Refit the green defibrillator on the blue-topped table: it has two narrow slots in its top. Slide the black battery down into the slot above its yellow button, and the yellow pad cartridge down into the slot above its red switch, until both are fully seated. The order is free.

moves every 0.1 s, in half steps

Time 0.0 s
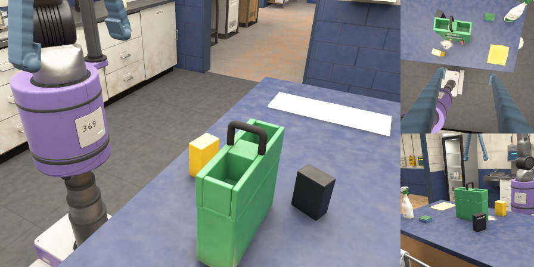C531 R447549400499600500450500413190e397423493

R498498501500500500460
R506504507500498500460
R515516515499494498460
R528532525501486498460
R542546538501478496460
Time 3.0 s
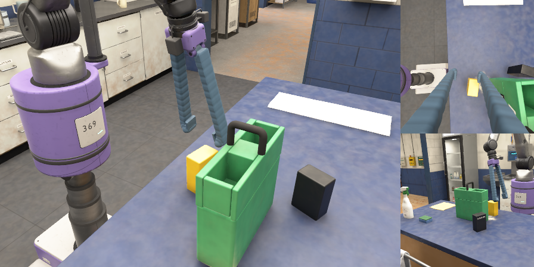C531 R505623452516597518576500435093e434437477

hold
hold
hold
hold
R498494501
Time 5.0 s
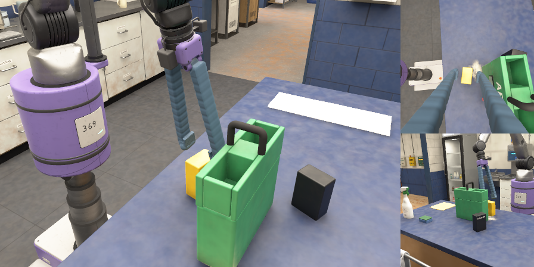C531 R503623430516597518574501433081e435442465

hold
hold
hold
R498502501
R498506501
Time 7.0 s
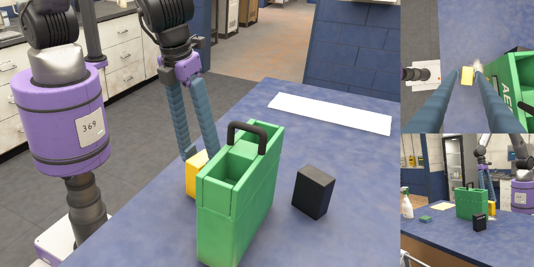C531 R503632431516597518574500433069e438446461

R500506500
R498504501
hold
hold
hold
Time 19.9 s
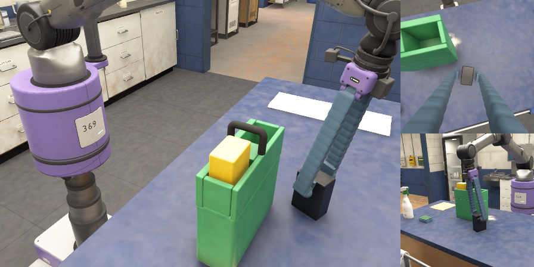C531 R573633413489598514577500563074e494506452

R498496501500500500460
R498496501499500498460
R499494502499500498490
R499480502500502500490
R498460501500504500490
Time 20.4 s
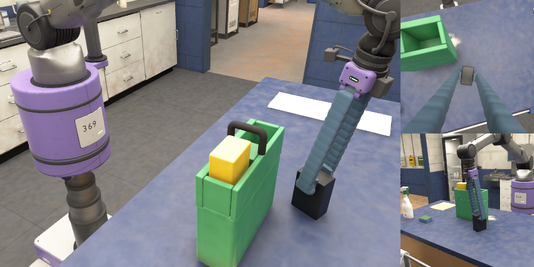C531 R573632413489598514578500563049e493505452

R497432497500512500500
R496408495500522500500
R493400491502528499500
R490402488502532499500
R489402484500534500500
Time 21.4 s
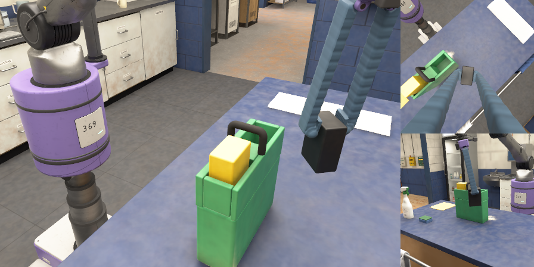C531 R569589406497598517599500514049e482490449

R473422487500536500500
R468422490500534500500
R464426498500534500500
R455428504500534500500
R442432516500534500500
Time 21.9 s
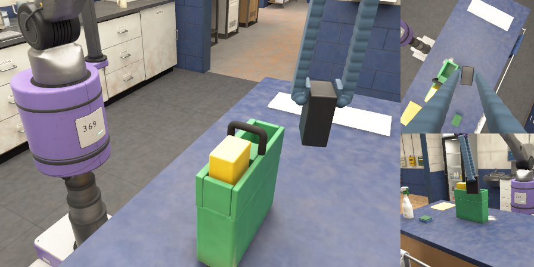C531 R560570404504598518598500480049e470474451

R434444523501532502500
R424464526501532502500
R420484527501530502500
R425500521501524502500
R437512512499516502500
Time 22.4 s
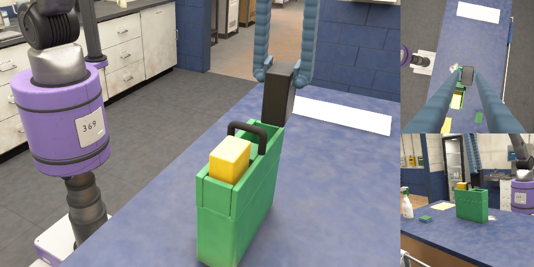C531 R541564410510598516588499453049e448450463

R458516506501508504500
R476510503501502504500
R487504499
hold
hold
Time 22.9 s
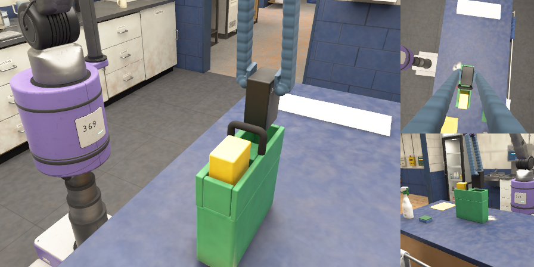C531 R534567410509598516586500450049e445448464

hold
R497500503500502500500
R497508503
R497512503
R496514501
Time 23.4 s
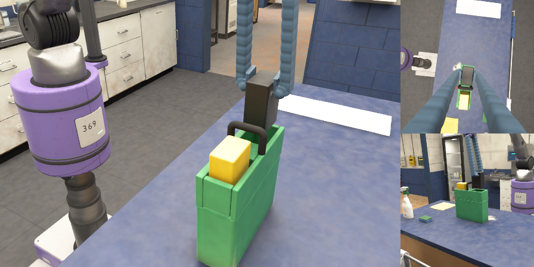C531 R534569410509598515586500449049e445447464

R496516501
R496516501
R498516501
R498518501
R499520502
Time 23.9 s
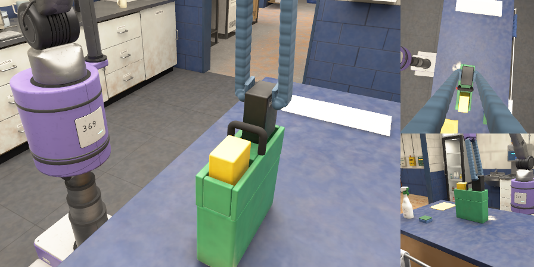C531 R534576410509598515586500449049e446448464

R497522503
R498522501
R498522501
R498524501
R498524501
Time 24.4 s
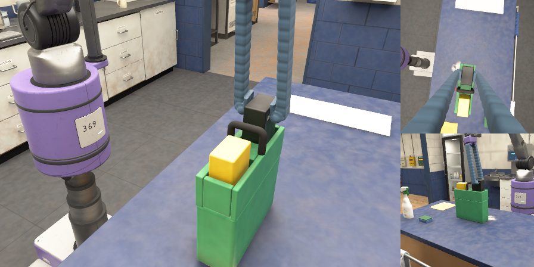C531 R534584410509598515586500449049e447450462

R497524503
R497522503
R498516501
R498510501
R496506501
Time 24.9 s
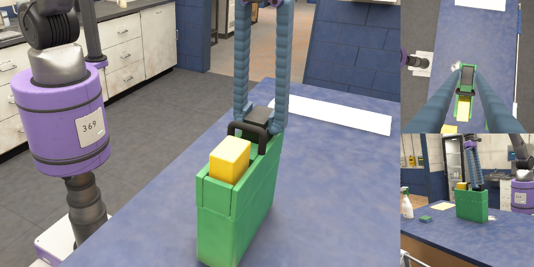C531 R534590410509598516586501449049e448451461

R496502501
hold
hold
R498496501
hold
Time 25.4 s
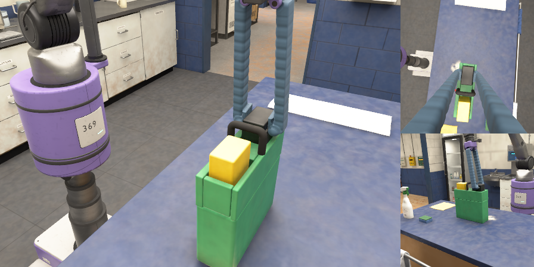C531 R534591410509598515586500449049e448451461

hold
hold
R498494501
hold
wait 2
R499496502500500500525
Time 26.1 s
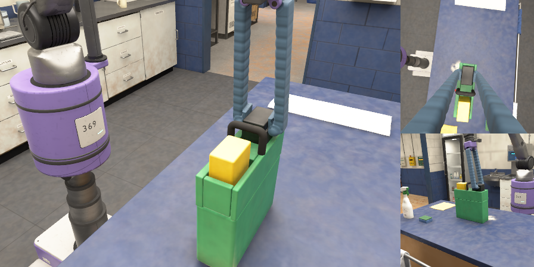C531 R534591410509598515586501449049e448451461

hold
hold
hold
R498494501
R496484499
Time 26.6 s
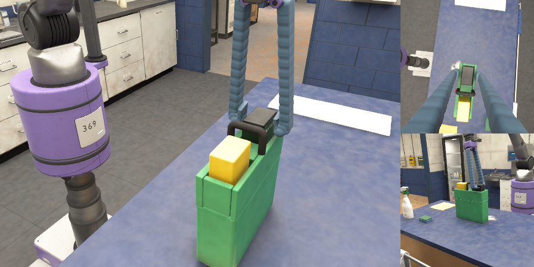C531 R534590410508598516586501449074e448451461

R496468499499500498540
R491446505499500498540
R482430511500500500540
R470424525500500500540
R460428541500500500540
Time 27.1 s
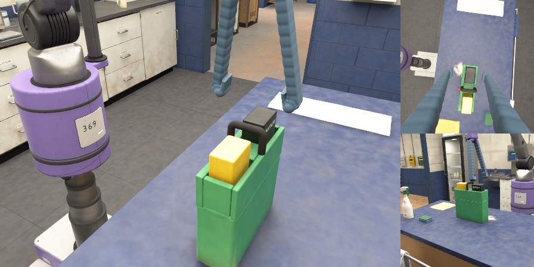C531 R530575414510598515586499449143e442445466

R453436547500500500540
R455446546502500501500
R460460536
R466468528
R474478520
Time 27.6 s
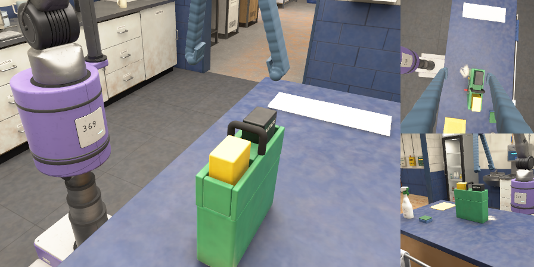C531 R519563424510598515586499449170e430436477

R482486511
R493494504
R498496501
hold
hold
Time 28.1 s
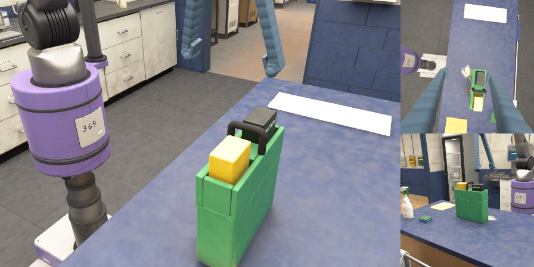C531 R518563424509598516586500449170e429435478

hold
hold
hold
hold
hold
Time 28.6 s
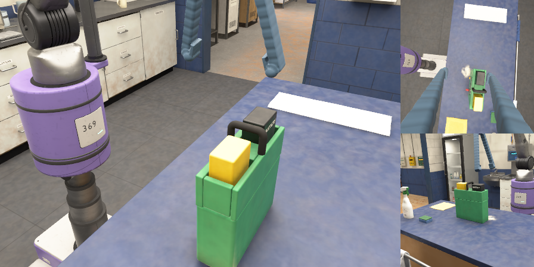C531 R518563424509598516586500449170e429435478

hold
hold
hold
hold
hold
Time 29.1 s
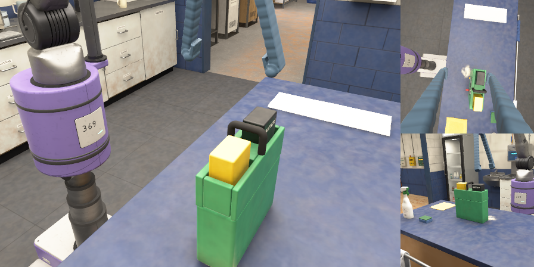C531 R518563424509598516586500449170e429435478

done
